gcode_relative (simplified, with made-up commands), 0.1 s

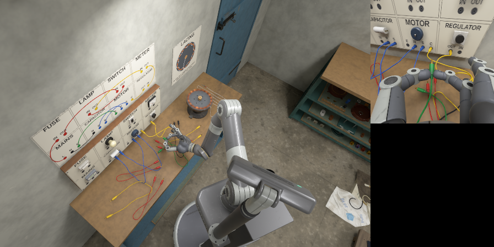R 590 169 963, 72 65 -24, 67 -74 0, 4, tips 0 -16 159, 30 94 177, 0 12 161, -30 95 176. Base. Camera -119 443 2381, 47 -26 -85, -38 -92 7

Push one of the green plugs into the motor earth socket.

G91 G1 X1.2 Y0.0 Z0.2 A0.5 B0.0 C0.5 S0.0
M100 (thumb) 0.0 -1.0 0.2
M100 (middle) 0.0 1.9 2.1
